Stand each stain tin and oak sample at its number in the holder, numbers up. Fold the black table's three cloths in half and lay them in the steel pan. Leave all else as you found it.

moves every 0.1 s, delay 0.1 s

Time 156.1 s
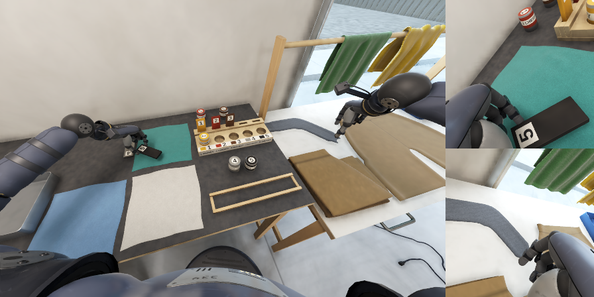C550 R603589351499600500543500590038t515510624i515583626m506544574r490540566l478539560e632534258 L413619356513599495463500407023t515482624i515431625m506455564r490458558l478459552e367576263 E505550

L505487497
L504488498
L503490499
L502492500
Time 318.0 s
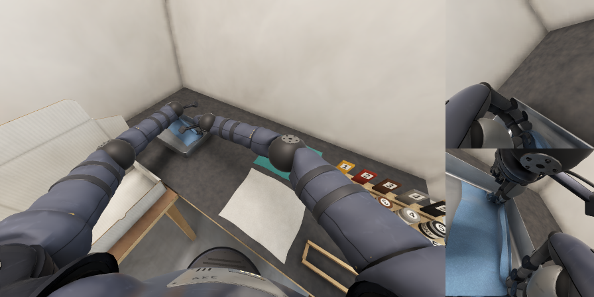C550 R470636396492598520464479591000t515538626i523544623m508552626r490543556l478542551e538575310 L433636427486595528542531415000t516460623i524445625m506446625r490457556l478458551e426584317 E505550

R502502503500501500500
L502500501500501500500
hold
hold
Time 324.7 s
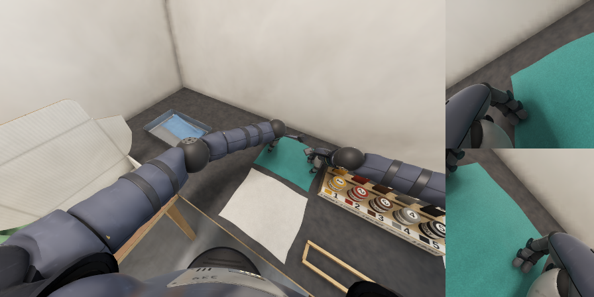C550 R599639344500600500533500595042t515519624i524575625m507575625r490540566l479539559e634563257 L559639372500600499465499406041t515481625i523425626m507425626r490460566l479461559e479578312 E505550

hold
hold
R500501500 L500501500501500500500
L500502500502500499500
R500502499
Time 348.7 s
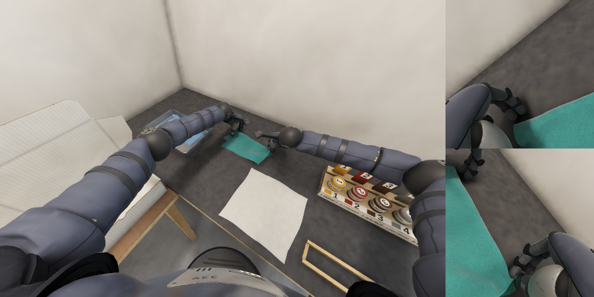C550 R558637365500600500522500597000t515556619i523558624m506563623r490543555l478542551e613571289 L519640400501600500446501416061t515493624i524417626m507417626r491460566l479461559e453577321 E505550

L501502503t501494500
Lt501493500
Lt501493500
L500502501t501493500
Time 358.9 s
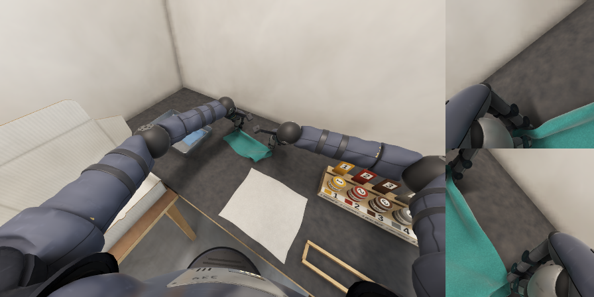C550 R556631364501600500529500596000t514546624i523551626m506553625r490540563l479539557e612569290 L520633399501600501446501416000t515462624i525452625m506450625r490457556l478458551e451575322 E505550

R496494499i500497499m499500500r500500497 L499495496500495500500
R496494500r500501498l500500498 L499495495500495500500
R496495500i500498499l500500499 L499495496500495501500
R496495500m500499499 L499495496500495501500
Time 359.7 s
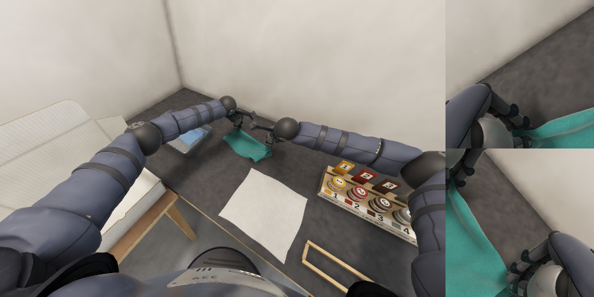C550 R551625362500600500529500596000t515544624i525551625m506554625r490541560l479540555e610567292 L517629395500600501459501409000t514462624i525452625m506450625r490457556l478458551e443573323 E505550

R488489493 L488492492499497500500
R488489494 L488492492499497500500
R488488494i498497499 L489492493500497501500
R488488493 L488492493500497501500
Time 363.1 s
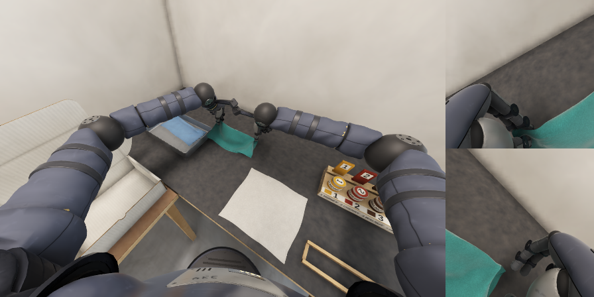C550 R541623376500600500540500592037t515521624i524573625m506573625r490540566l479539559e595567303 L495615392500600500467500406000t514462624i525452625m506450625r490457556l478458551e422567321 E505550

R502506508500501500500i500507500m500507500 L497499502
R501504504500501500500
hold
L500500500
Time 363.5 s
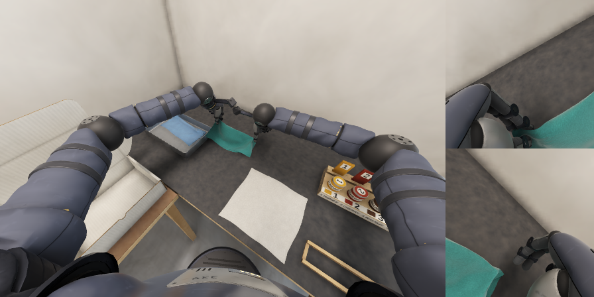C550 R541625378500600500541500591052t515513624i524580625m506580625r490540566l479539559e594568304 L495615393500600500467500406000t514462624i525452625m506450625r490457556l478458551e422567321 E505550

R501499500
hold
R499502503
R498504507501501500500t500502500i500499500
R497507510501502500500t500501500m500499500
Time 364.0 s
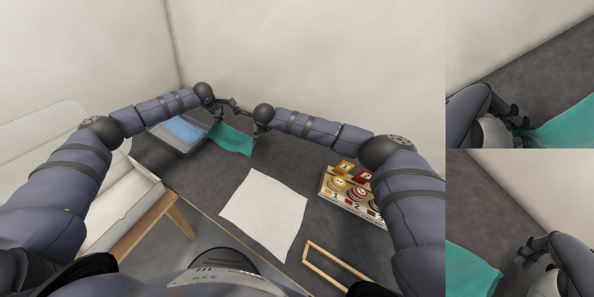C550 R541625380500600500542500591052t515514624i524580625m506580625r490540566l479539559e593568305 L495615393500600500467500406000t514462624i525452625m506450625r490457556l478458551e422567321 E505550

R497509512m499500500
R496510514500502500500t500506500i500497500m500497500
R496511514501502500500t500502500i500498500
R497513512501502500500t500506500i500497500m500497500
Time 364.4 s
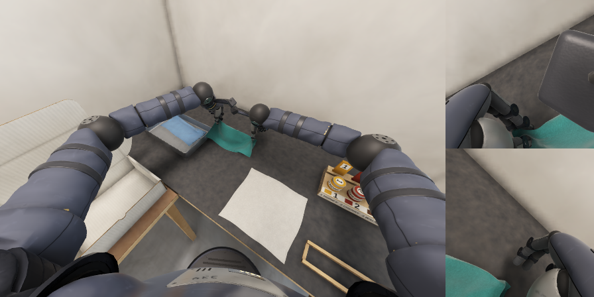C550 R539630385500600501544499590045t515518624i524577626m506578625r490540566l479539559e587570307 L495615393500600500467500406000t514462624i525452625m506450625r490457556l478458551e422567321 E505550

R498515509t500499500i500499500m500499500
R499516505i500501500
R500515501i500501500
R500512500
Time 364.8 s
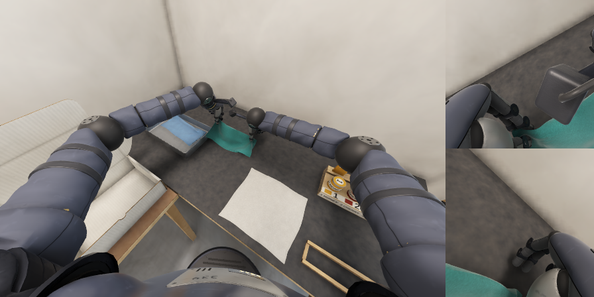C550 R539637388500600501545499589045t515517624i524577626m506577625r490540566l479539559e583573307 L495615393500600500467500406000t514462624i525452625m506450625r490457556l478458551e422567321 E505550

R500510500
hold
hold
R500500500
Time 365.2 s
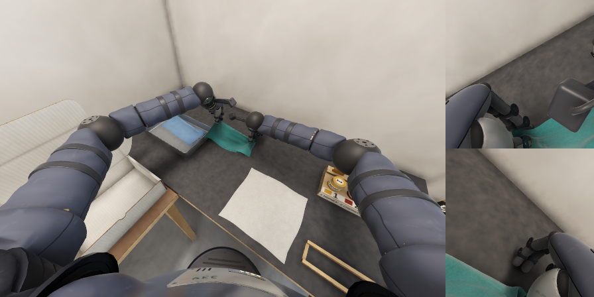C550 R539639388500600501545499589046t515516624i524577626m506577625r490540566l479539559e582575307 L495615393500600500467500406000t514462624i525452625m506450625r490457556l478458551e422567321 E505550

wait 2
R500495500
R499492500
R496492499
R493496497
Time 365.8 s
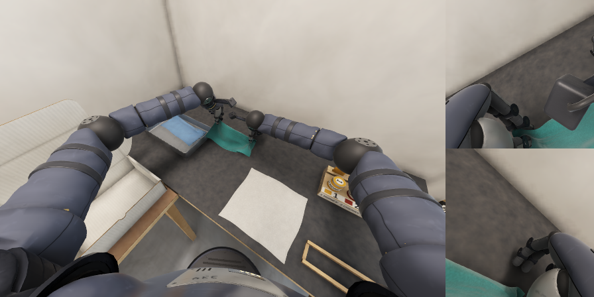C550 R539637388500600501545499589046t515516624i524577626m506577625r490540566l479539559e583573307 L495615393500600500467500406000t514462624i525452625m506450625r490457556l478458551e422567321 E505550

R491500497
R492504498
R495507499
R498508499
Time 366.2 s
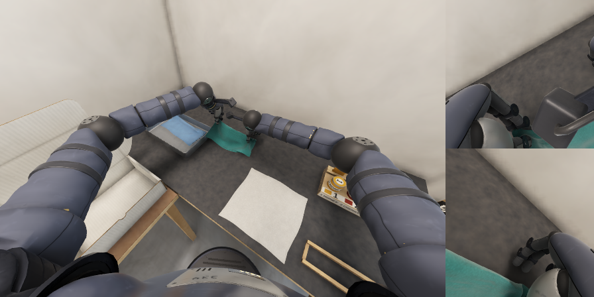C550 R535638387500600501545499589046t515516624i524577626m506577625r490540566l479539559e581574308 L495615393500600500467500406000t514462624i525452625m506450625r490457556l478458551e422567321 E505550

R500506499
hold
Rt500505500i500497500m500498500
R499499499t500503500i500496500m500497500
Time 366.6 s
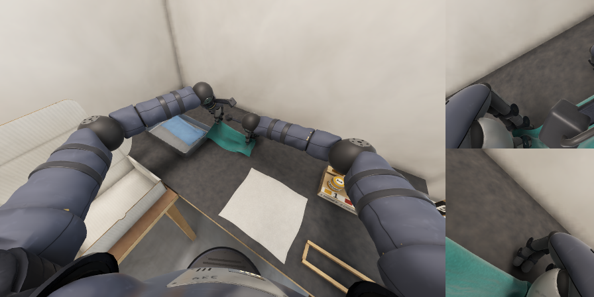C550 R535640387500600501545499589046t515516624i524577626m506577625r490540566l479539559e580575308 L495615393500600500467500406000t514462624i525452625m506450625r490457556l478458551e422567321 E505550

R499499498t500503500i500498500m500498500
R499500498t500508499i500496499m500496499r500500498l500501498
R499500498t500504500i500496500m500496500r500500501l500501500
R499500497t500503500i500495500m500496500r500500501
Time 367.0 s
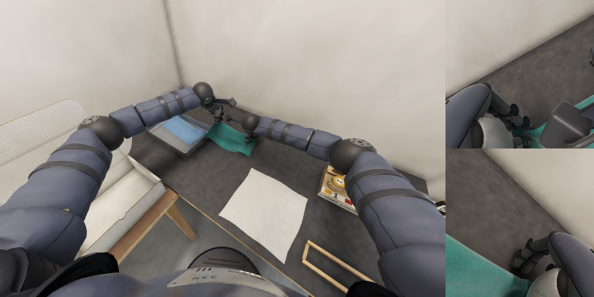C550 R535640386500600501545499589035t515523624i524573625m506573625r490540565l478539558e581575308 L495615393500600500467500406000t514462624i525452625m506450625r490457556l478458551e422567321 E505550

R499500497t500502501m500496501r500500501
R499500498t500502500i500499500m500499500
R499500498t500509498i499496499m500496499r500500498l501500499
R499500498t501516496i499492498m500493497r500500497l501500497
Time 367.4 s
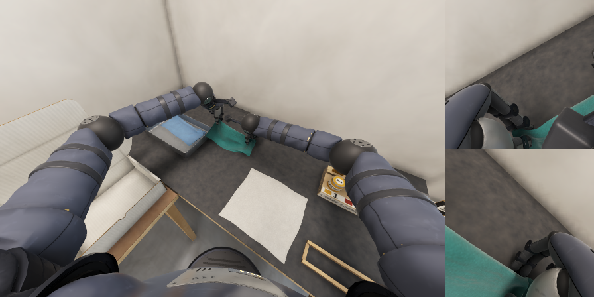C550 R534640385500600501545499589029t515526624i524569625m506569625r490540566l478540559e581575308 L495615393500600500467500406000t514462624i525452625m506450625r490457556l478458551e422567321 E505550

R499500498t501517495i499491498m500492497r500500497
R499500497m500494498r500500497
Rt500507498i500496499m500495499r500500497l500500498
R499500498i500497500r500500497l501500498
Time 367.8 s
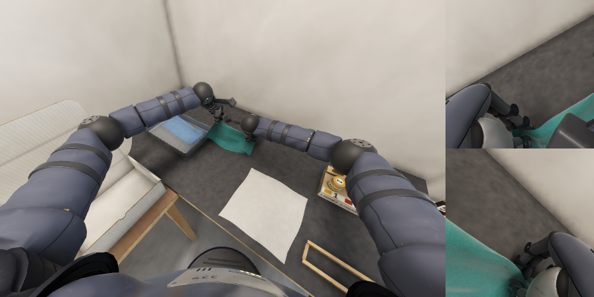C550 R534640384500600501545499589003t516543619i523560623m506561622r490540563l479540556e581575307 L495615393500600500467500406000t514462624i525452625m506450625r490457556l478458551e422567321 E505550

Rt500503500i500497500m500497500r500500497l501501498
Rt500503500i500497500m500497500r500501497l500501498
Rt500505499i500496499m500496500l500500498
Ri499495499r500501497l500500498
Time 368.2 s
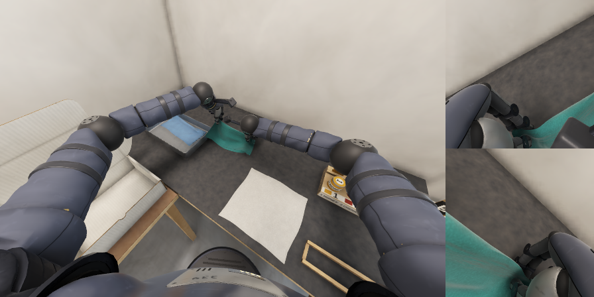C550 R533640384500600501545499589000t516544620i523558624m506558623r490541559l479540553e581575307 L495615393500600500467500406000t514462624i525452625m506450625r490457556l478458551e422567321 E505550

Rt500506498m500496499l500501498
Rt500504499i499495499r500501498
Rt500502500i500496499m500497500
Rt500500501i500497499m500499500r499501499
Rt499499501i500498500r499502499
Rt499498501i500499500m500500501r500501500
Rt499497501i500500501m500501501r500500501l500500501
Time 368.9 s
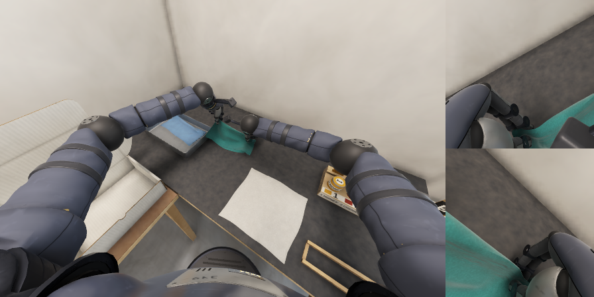C550 R533640384500600501545499589000t516541622i523557624m506557623r490543556l478542551e581575307 L495615393500600500467500406000t514462624i525452625m506450625r490457556l478458551e422567321 E505550

Rt499497501r500499503l501499502
Rt500497501r500499503l501499503
Rr500499504l501499503
Rr500499503l500499503
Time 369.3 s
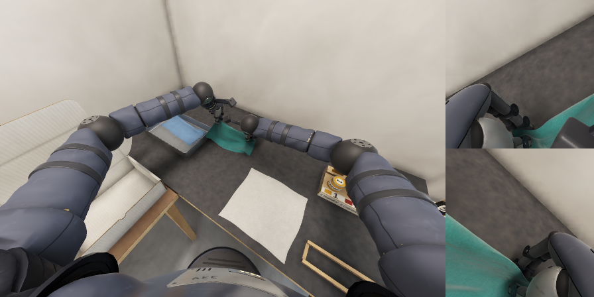C550 R533640384500600501545499589004t515538623i523557625m506558625r490542559l479541554e581575307 L495615393500600500467500406000t514462624i525452625m506450625r490457556l478458551e422567321 E505550

Rr500499503
R500496498500498499500t500504499i500498499m500498499 L500499500501497500500
R499491495501495499500t501511497i500495498m500495498r500501500 L500497501502492500500
R498488493501494500500t501515494i499493497m499492497r500501497l501501498 L499496501502489500500
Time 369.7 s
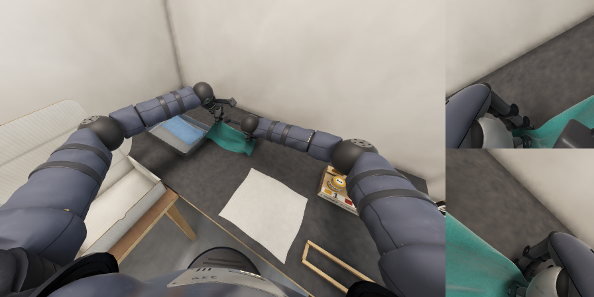C550 R533639383501600501543498590002t516540623i523556625m506557624r490540562l478540556e583574307 L495615393500600501471501404000t514462624i525452625m506450625r490457556l478458551e422567321 E505550

R498488493501493500500t501513495i499494498 L499495501502489500500
R498488493500492500500l501501498 L499496501502489500500
R498488493500492500500r500501497l500500498 L499496501502489499500
R498488493501493499500i499493498m500495498l500500498 L499496501501489499500
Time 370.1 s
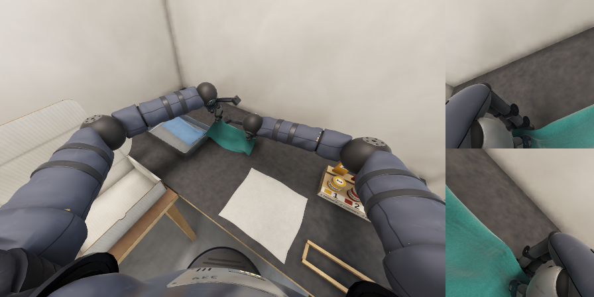C550 R532633380501600503533497594000t516542622i523555625m506554623r490541559l479541554e588571306 L494613394500600504487504401000t514462624i525452625m506450625r490457556l478458551e424567322 E505550

R498488493501493499500r500501497l500500498 L499496501501490500500
R497487493500494500500t501513495l500501498 L499496501502491501500e505495502
R497485493501495500500i498493497m500495498 L498497501502493500500
R495484493501495500500r499501499 L497497501501494500500
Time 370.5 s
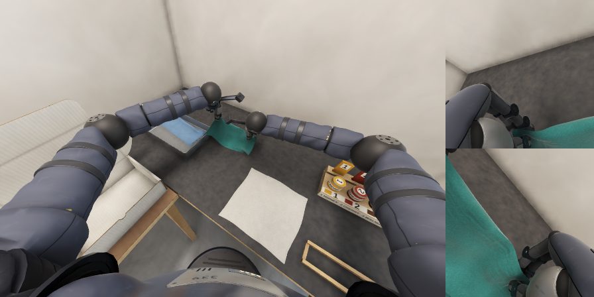C550 R531628377501600504524496597000t516542623i524555625m506554624r490542556l478541551e591568305 L494611395500600506502506400000t514462624i525452625m506450625r490457556l478458551e426566322 E505550

R495484493501495500500m500494498 L496497501501494500500
R495484492501496500500i499492497e505497498 L497496501501495500500
R495484492501496500500 L497497500501495501500
R495485492501495500500 L497497500501494501500
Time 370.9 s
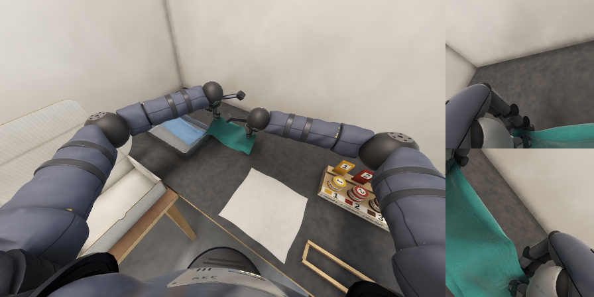C550 R529621374501600506517494598000t516542623i523555625m506553624r490543556l478542551e594566304 L492610395499600508510508401000t514462624i525452625m506450625r490457556l478458551e427565323 E505550

R495484493501495500500 L497497500501494500500
R495484493501495500500t501514494 L497497500501495500500
R494484492501496500500 L497497500501495500500
R495484492501496500500 L497497501501495500500
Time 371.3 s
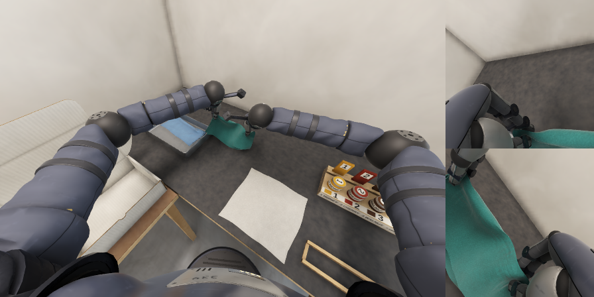C550 R527614371501600508509492599000t516542623i524555625m506553624r490543556l478542551e596563304 L491609395498600509518509402000t514462624i525452625m506450625r490457556l478458551e427565323 E505550

R495485492501495500500 L497497501501494500500
R495485492501495500500 L498497500501494501500
R495484493502496500500 L498497500501495500500
R496489495501497500500 L498498500500496500500
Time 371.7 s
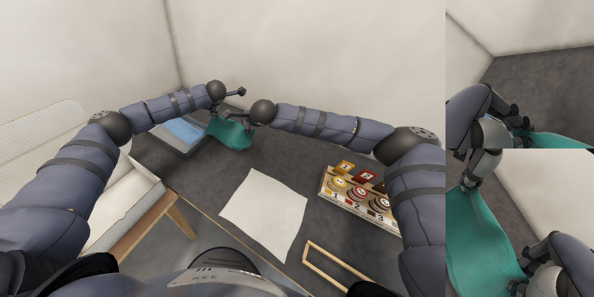C550 R524607368500599510503490599000t517542623i524555625m506553624r490543556l478542551e598560303 L490608396497599510527511404000t514462624i525452625m506450625r490457556l478458551e429565323 E505550

R498496498 L498499500
R500499500
hold
hold
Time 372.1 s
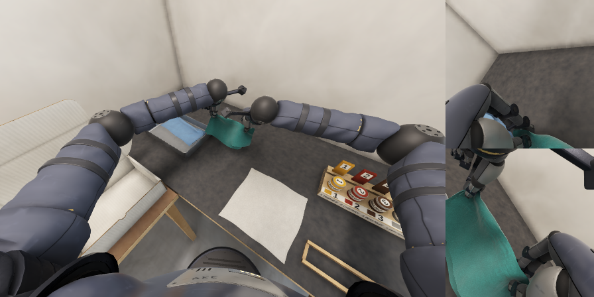C550 R524605367500599510501490599000t517542623i524555625m506553624r490543556l478542551e598559303 L489607396497599510529511405000t514462624i525452625m506450625r490457556l478458551e429564323 E505550

hold
hold
hold
hold
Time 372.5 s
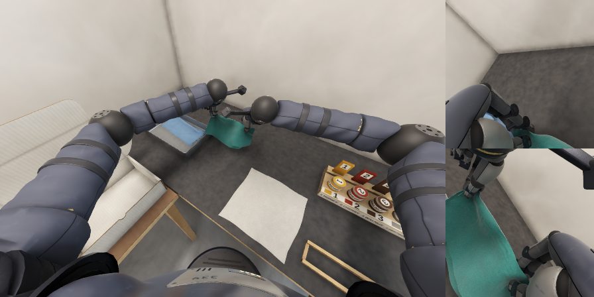C550 R524605367500599510501490599000t517542623i524555625m506553624r490543556l478542551e598559303 L489607396497599510529511405000t514462624i525452625m506450625r490457556l478458551e429564323 E505550

hold
hold
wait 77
R495500500501499500500 L496496501501499500500
R490500501501498500500 L492492503501497500500
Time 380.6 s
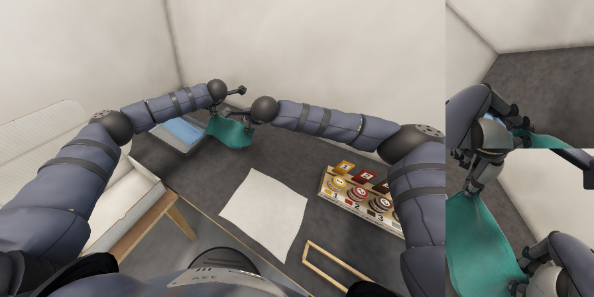C550 R523605367500599511500489599000t517542623i524555625m506553624r490543556l478542551e597559303 L488607396497599511530511405000t514462624i525452625m506450625r490457556l478458551e429564323 E505550

R486499502501497500500 L488492505500496501500
R484497502501496500500 L486495506500495501500
R482496503502495501500 L484496506501494501500
R480496504502495501500 L482496507502493501500
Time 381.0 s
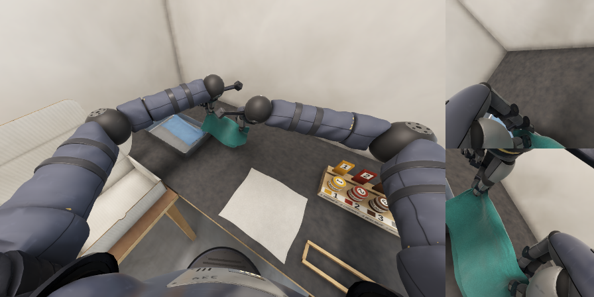C550 R516604368499599513494487599000t517542623i524555625m506553624r490543556l478542551e593559306 L482604398495599511537512408000t514462624i525452625m506450625r490457556l478458551e428563323 E505550

R478496504502494501500 L480496508501493501500e496495500
R475495504503494501500 L479496508501492501500e495494499
R473496504503494501500 L476496507501491501500e496496500
R472497504503493501500 L475497507502491501500e494498499
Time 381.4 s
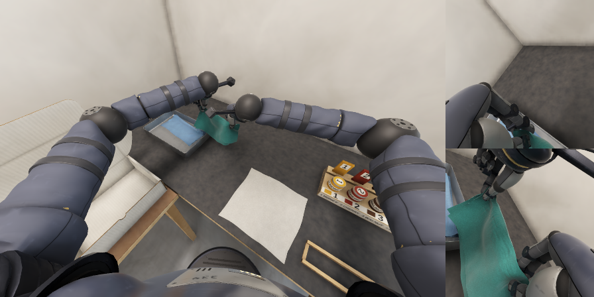C550 R505603370496599516486484598000t517542623i524555625m506553624r490543556l478542551e587559309 L473603402492599512547514413000t514462624i525452625m506450625r490457556l478458551e425561323 E505550

R472499504503493501500 L473498508502491501500
R471499504503493501500 L473499508501491502500
R470500504503492501500 L472500507501490502500
R470500504503492501500 L471500505502490501500
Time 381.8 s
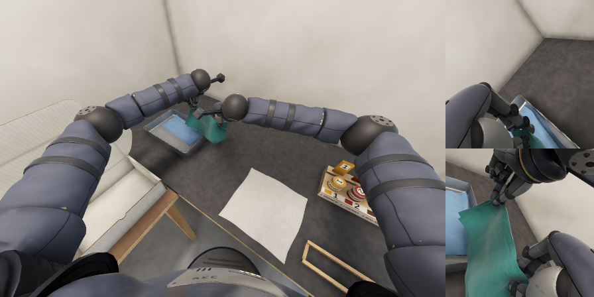C550 R492602372493598520475479595000t517542623i524555625m506553624r490543556l478542551e579560312 L461602405488598513559517421000t514462624i525452625m506450625r490457556l478458551e423561322 E505550

R471500503503492501500 L470500504502490501500
R470500503504492501500 L469500504502490502500
R471500503504493501500 L469500503501490502500e493497498
R472500503503493502500 L470500502501490501500e493498498
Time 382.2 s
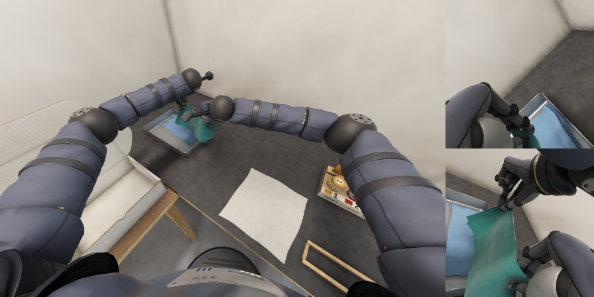C550 R479602374490597523464475590000t517542623i524555625m506553624r490543556l478542551e570560314 L447602407484598513570520431000t514462624i525452625m506450625r490457556l478458551e420561321 E505550

R473500503503493502500 L471499502502490501500e492497497
R474500502503493501500 L471500501502491502500e492499497
R475500502503493501500 L471500500501491502500
R476500502503494501500 L473500499501492501500
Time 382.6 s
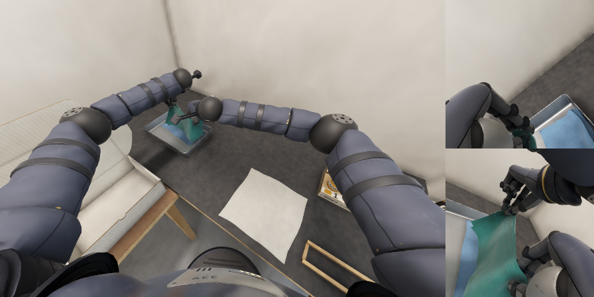C550 R467602376485595526455470584000t517542623i524555625m506553624r490543556l478542551e562561314 L434602408481597513578523442000t514462624i525452625m506450625r490457556l478458551e417561320 E505550

R479500501502494501500t500514495 L475499500501493501500
R481500501502494501500 L477500500501493501500
R483499501502495501500 L480500499501493501500
R485500500502496501500i498490497m500494497 L482500499501494501500
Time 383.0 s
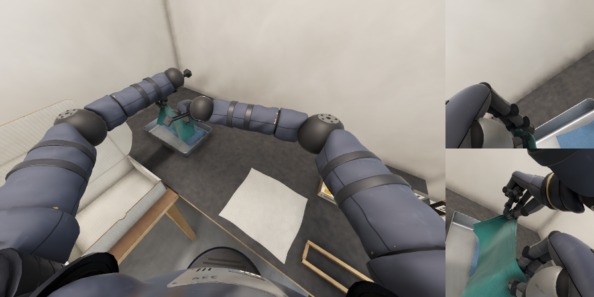C550 R458602377482594527449467579000t517543623i524556625m506553624r490543556l478542551e555561315 L424602407478597512584525451000t514462624i525452625m506450625r490457556l478458551e414561319 E505550

R488500500501497501500 L485500500501496501500
R491500500501498500500 L488500500501497501500
R495500500501498500500t499514494
Rm499493497 L498500499500499500500
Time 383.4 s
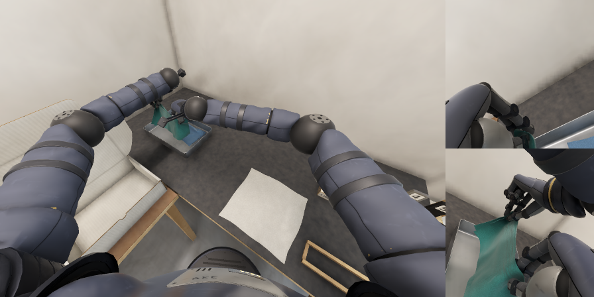C550 R454602377481594529446466577000t518543623i524556626m507553624r490543556l478542551e552561315 L419602407477597512586526455000t514462624i525452625m506450625r490457556l478458551e413561319 E505550

hold
hold
hold
Ri497489496
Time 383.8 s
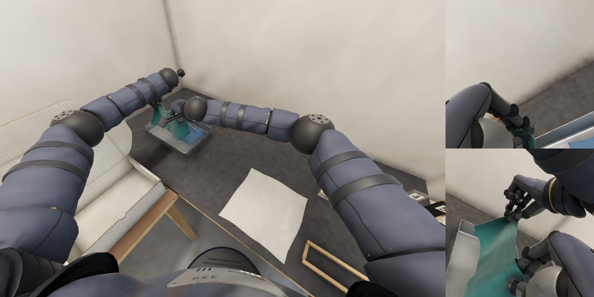C550 R454602377481594528446466577000t518543623i524556626m506552624r490543556l478542551e552562315 L419602407477597512586526456000t514462624i525452625m506450625r490457556l478458551e413561319 E505550

hold
hold
Ri498489496
hold
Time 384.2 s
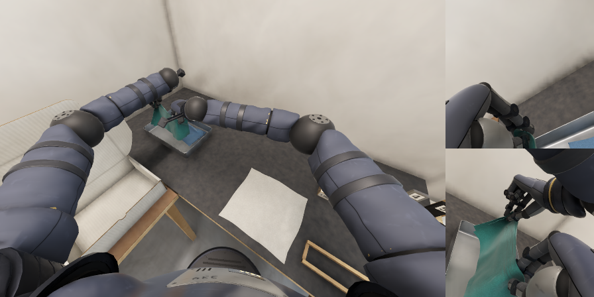C550 R454602377481594528446466577000t518543623i523556626m506552624r490543556l478542551e552562315 L419602407477597512586526456000t514462624i525452625m506450625r490457556l478458551e413561319 E505550

hold
R501505499499503500500 L500495499499500498500
R501510499499505500500 L501491498498501496500
R500512499500505500500 L501489497497501495500
R501511499500505500500 L502489497497501494500
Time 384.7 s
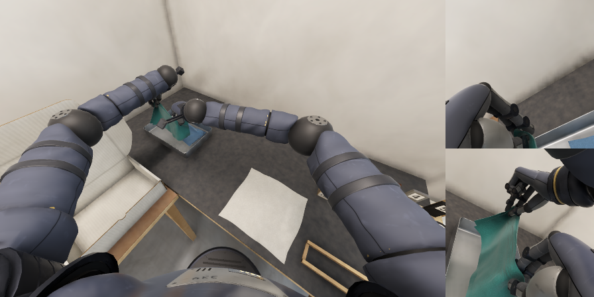C550 R454605377482594528450466580000t518543623i524556626m506552624r490543556l478542551e550564314 L419600407481598510586522454000t514461624i525452625m506450625r490457556l478458551e412560319 E505550

R501511499499505500500 L502489498497502494500
R500511499499506500500 L502491498497502495500
R500509499500507500500 L501494497498502496500
R500506500500508500500 L501496497499502498500e494495497
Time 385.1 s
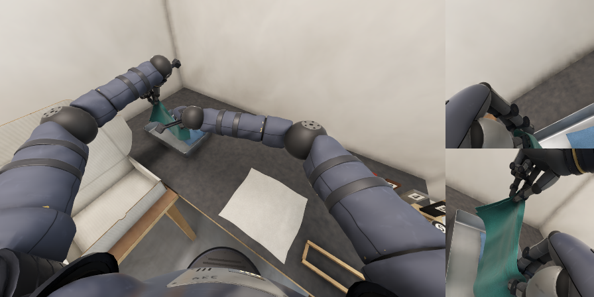C550 R454610377484594529457467584000t518543623i524556626m506552624r490543556l478542551e548567313 L420596405489599506587513452000t514461624i525452625m506450625r490457556l478458551e410558318 E505550

R500504500500508500500 L501497498499503499500
R500502499500509500500 L502497498499503499500
R500503499500509500500 L502497498499503498500
R500503499501508500500e490505498 L501497498499503498500
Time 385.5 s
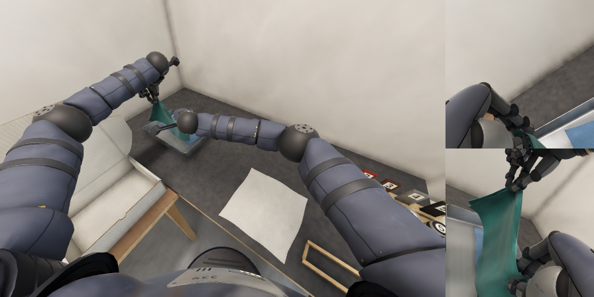C550 R455612377488594531468467589000t518543623i524556626m506552624r490543556l478542551e544568313 L421595404491600505585510448000t514461624i525452625m506450625r490457556l478458551e408557317 E505550

R499503499501508500500 L501498498499503498500
R500503500500509500500 L502498497
R500502500500509500500 L501499498500502499500
R500501499501509500500
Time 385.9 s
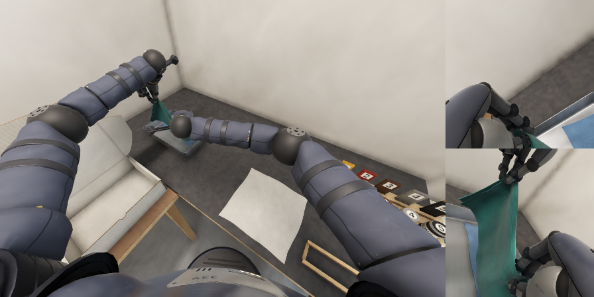C550 R455613377492594532480467592000t517543623i524556626m506552624r490543556l478542551e540570312 L422594403494600504583507445000t514461624i525452625m506450625r490457556l478458551e406556317 E505550

R500500499501508500500 L500500500500501500500
R500500500500508499500 L500500499
R500501500500509499500e485493498 L500500499500501500500
R499500499500509500500
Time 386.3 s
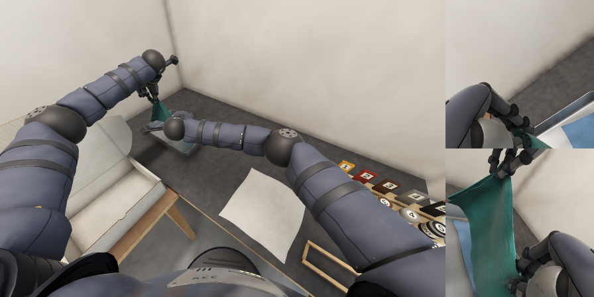C550 R455614376497594533492466594000t517543623i524556626m506552624r490543556l478542551e534569311 L422594403494600504582507443000t514462624i525452625m506450625r490457556l478458551e406557316 E505550

R499499500500508500500 L500501500500501500500
R500501500500508500500 L500500500500502500500
hold
hold
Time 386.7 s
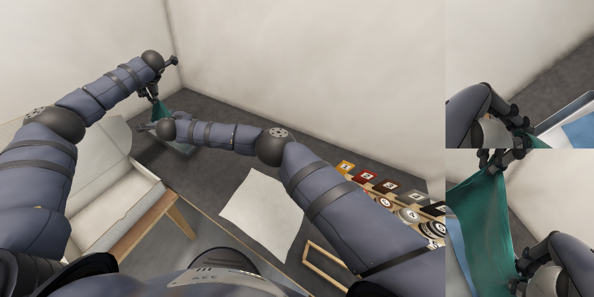C550 R455614377501594534503466594000t517543623i524556626m506552624r490543556l478542551e530568309 L421594403494600504581507441000t514462624i525452625m506450625r490457556l478458551e405557316 E505550

L501500500
hold
hold
hold
